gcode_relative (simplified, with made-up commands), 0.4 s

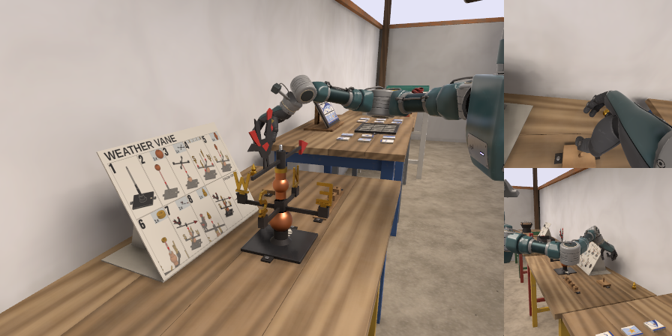R 677 -236 174, 20 26 -95, 83 -56 2, 47, tips 15 16 124, 24 77 125, 6 78 125, -10 40 66, -21 39 59. Base. Camera 400 921 429, 26 -93 -28, -97 -26 -2

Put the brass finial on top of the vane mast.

G91 G1 X30.3 Y-81.5 Z-36.3 A-2.8 B2.7 C-3.3 S47.1
